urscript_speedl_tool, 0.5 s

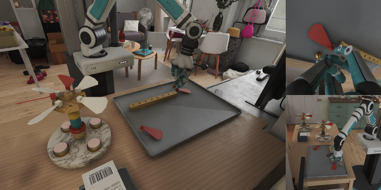R 186 373 673, -15 98 -11, -98 -16 -7, 25, tips 0 29 98, 17 -6 147, 5 -15 115, -4 -17 113, -18 -6 146. Base. Camera 431, 2 56 83, 100 -3 0

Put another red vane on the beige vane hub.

speedl(in_tool([0.000, -0.003, 0.005, -0.03, 0.02, 0.02]), a=5)
rq_move(205)
set_thumb([0.000, 0.000, 0.000])
set_index([0.000, 0.000, 0.000])
set_middle([0.000, 0.000, 0.000])
set_ring([0.000, 0.000, 0.000])
set_little([0.000, 0.000, 0.000])
set_base([0.000, 0.000, 0.000])
